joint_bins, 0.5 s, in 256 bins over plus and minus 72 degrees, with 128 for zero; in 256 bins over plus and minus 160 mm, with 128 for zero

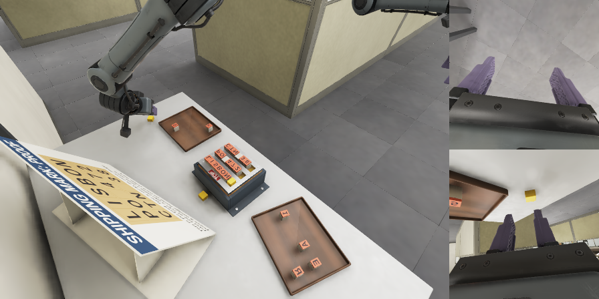R joints -19 74 -124 69 38 39 -19, -305 -506 66, -30 61 -73, -90 -44 0, 34. L joints 35 -16 -35 72 23 -111 15, 532 -58 217, 0 0 -100, 0 100 0, 94. Torso joints 580. Camera 257 -915 561, -34 57 -74, 87 50 -2

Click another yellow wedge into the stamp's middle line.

112 113 140 104 138 136 142 91 128 128 128 128 128 128 128 255 128
